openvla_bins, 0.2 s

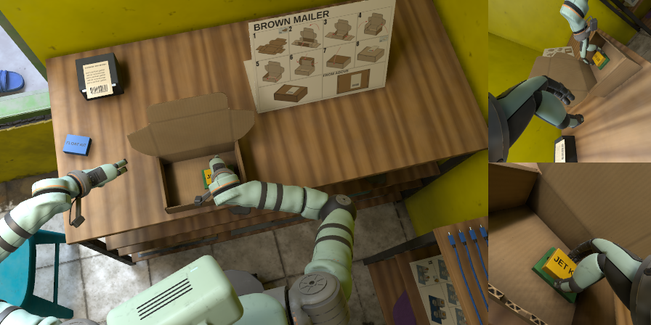R -78 37 1321, -1 31 95, -21 -93 30, 40, tips 13 13 104, 17 66 105, 3 67 105. L -333 26 1157, -3 -7 100, -87 49 0, 31, tips 12 -17 104, 17 -61 105, 3 -61 105. Base. Camera 1296, 2 -31 -95

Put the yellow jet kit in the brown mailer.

128 128 129 128 128 128 82 128 128 128 128 128 128 128 128 128 128 128 128 128 128 128 98 128 128 128 128 128 128 128 128 128 128 128 128
